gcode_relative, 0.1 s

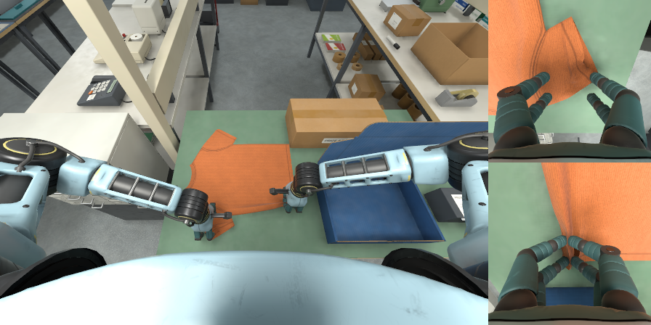R 325 -174 26, 0 0 -100, 100 -1 0, 0, tips 19 -10 129, 19 5 127, -19 8 129, -19 -8 128. L 244 128 37, 0 0 -100, -100 0 0, 56, tips 18 36 131, 19 -36 131, -19 -36 131, -19 36 131. Base. Head 0 60. Camera 120 0 690, 50 0 -87, 0 -100 0

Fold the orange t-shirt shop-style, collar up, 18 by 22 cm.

T2 G91 G1 X0.0 Y0.0 Z-3.1 A0.0 B0.0 C0.0 S56.9
